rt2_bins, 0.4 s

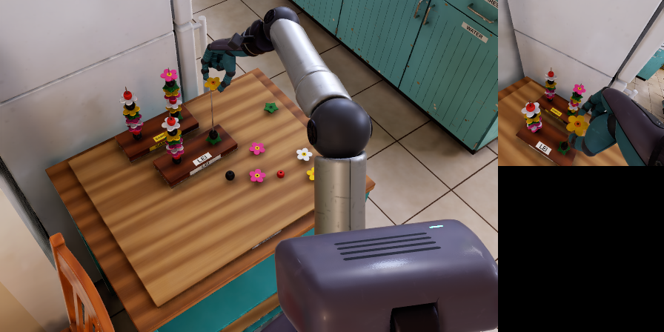R 670 -122 272, -3 37 -93, 98 18 4, 22, tips 15 20 124, 15 71 125, 7 44 66, -10 41 60, -21 41 54. Base. Camera -91 335 1141, 47 -35 -81, -58 -82 2

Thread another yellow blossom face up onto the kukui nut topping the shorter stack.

0 129 130 126 128 128 128 236 128 128 128 128 128 128 128 128 128 128 128 128 128 128 128 128 128 128
